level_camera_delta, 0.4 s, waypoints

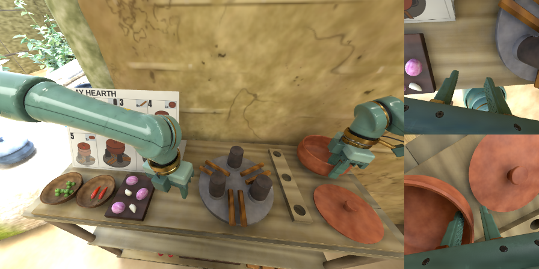R 433 405 278, -4 99 -11, -34 -11 -93, 30. L -75 387 199, 5 100 -1, 93 -6 -36, 46. Base. Head 5 41. Camera 1283, 0 66 75, 100 0 0

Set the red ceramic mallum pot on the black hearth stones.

R500500500 L380500523501519507500 B500500500
